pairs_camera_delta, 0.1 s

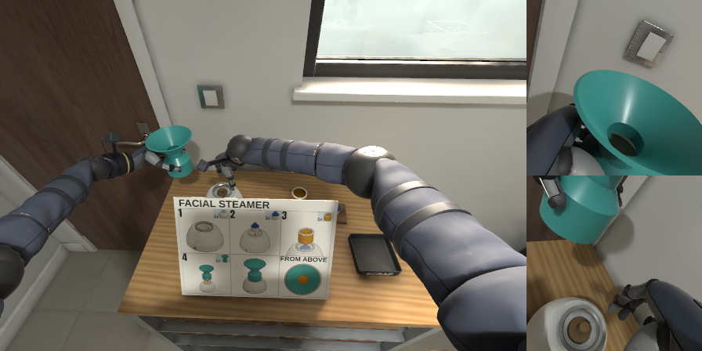R -122 13 794, 0 71 70, -51 -61 61, 63, tips 15 8 124, 24 86 126, 6 85 126, -10 40 66, -21 40 59. L -267 -49 743, 87 28 41, 11 70 -70, 72, tips 16 -6 124, 21 -93 125, 4 -94 125, -13 -94 122, -28 -90 109. Base. Head -12 45. Camera 729, 0 -71 -71

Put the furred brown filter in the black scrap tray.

R: position x=-12 y=+3 z=+5 grip=-22 thumb thumb_x=+0 thumb_y=+12 thumb_z=+0 index index_x=+0 index_y=-11 index_z=+0 middle middle_x=+0 middle_y=-12 middle_z=+0 ring ring_x=+0 ring_y=+0 ring_z=+0 little little_x=+0 little_y=+0 little_z=+0 | L: position x=+0 y=+0 z=+0 grip=-15 thumb thumb_x=+0 thumb_y=-48 thumb_z=-12 index index_x=+0 index_y=+29 index_z=-2 middle middle_x=+1 middle_y=+16 middle_z=-2 ring ring_x=+1 ring_y=+8 ring_z=+1 | base forward=+0 left=+0 turn_left=+0.0 | head pan=+0.1 tilt=-0.1
